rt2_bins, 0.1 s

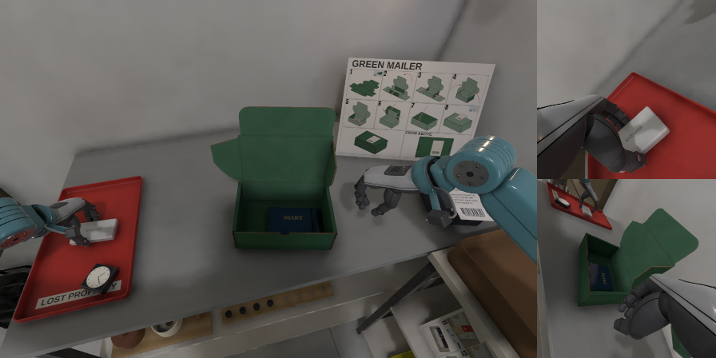R 458 -220 957, 0 0 -100, 71 70 0, 12, tips 15 33 125, 21 61 126, 4 60 125. L 467 454 845, 0 0 -100, -98 -18 0, 52, tips 15 -12 124, 21 -78 125, 4 -79 125. Base. Head 0 48. Camera 131 0 1410, 67 0 -74, 0 -100 0

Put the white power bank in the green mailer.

0 128 128 128 128 128 128 222 128 128 128 128 128 128 128 128 128 128 128 144 128 128 128 158 128 128 128 128 128 128 128 128 128 128 128 128 128 128
